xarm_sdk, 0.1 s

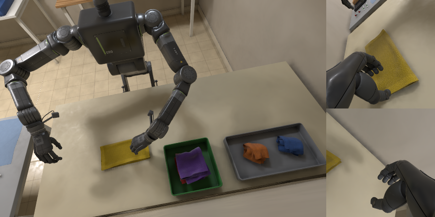R 539 -354 153, 16 3 -99, 97 20 17, 47, tips 15 16 124, 21 78 125, 4 78 125, -13 78 121, -28 80 109. L 537 47 57, 1 -5 -100, -10 99 -5, 49, tips 15 -15 124, 21 -79 125, 4 -78 125, -12 -79 122, -28 -81 109. Base. Camera 824 210 910, -50 -2 -87, 14 99 -10
right.set_servo_cartesian([539.4, -354.1, 152.9, 170.5, 0.0, 101.4])
right.set_gripper_position(412)
right.move_thumb(15.0, 16.0, 124.1)
right.move_index(21.0, 77.6, 125.4)
right.move_middle(3.8, 77.5, 125.1)
right.move_ring(-12.8, 78.1, 121.5)
right.move_little(-28.0, 79.9, 109.1)
left.set_servo_cartesian([537.3, 47.1, 57.3, -177.3, 0.2, -174.0])
left.set_gripper_position(430)
left.move_thumb(15.1, -15.0, 124.4)
left.move_index(20.6, -78.9, 125.1)
left.move_middle(3.7, -78.3, 125.0)
left.move_ring(-12.4, -79.0, 121.9)
left.move_little(-27.9, -81.3, 109.5)
base.move(0.0, 0.0, 0.0)

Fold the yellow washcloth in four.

right.set_servo_cartesian([539.2, -354.0, 153.0, 170.5, 0.0, 101.4])
right.set_gripper_position(413)
right.move_thumb(15.1, 15.8, 124.1)
right.move_index(20.9, 78.0, 125.4)
right.move_middle(3.9, 77.4, 125.0)
right.move_ring(-12.8, 78.3, 121.5)
right.move_little(-27.9, 79.2, 109.1)
left.set_servo_cartesian([535.5, 46.6, 42.6, -177.1, 0.3, -174.8])
left.move_thumb(15.2, -14.8, 124.4)
left.move_index(20.6, -79.1, 125.1)
left.move_middle(3.8, -78.4, 125.0)
left.move_ring(-12.4, -79.2, 122.0)
left.move_little(-27.9, -81.5, 109.5)
